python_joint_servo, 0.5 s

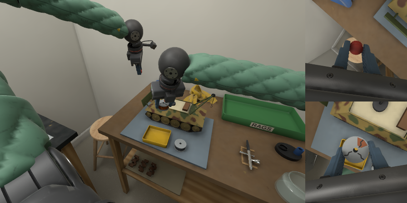R joints 94 3 -80 115 -102 87 63, 507 302 169, 24 28 -93, 76 -65 0, 46. L joints -1 128 -2 121 -77 58 158, 628 545 223, 30 17 -94, -76 -55 -34, 25. Torso joints 482. Camera 129 61 481, 65 51 -56, 62 -79 0
right.servo_j([1.646, 0.047, -1.400, 2.008, -1.778, 1.523, 1.095])
right.gripper.move(0.046)
left.servo_j([-0.012, 2.233, -0.042, 2.109, -1.336, 1.015, 2.764])
left.gripper.move(0.025)
torso.move(0.482)

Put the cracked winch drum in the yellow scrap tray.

right.servo_j([1.564, 0.045, -1.498, 2.109, -1.897, 1.470, 1.141])
right.gripper.move(0.036)
left.servo_j([-0.014, 2.232, -0.042, 2.108, -1.338, 1.014, 2.764])
left.gripper.move(0.000)
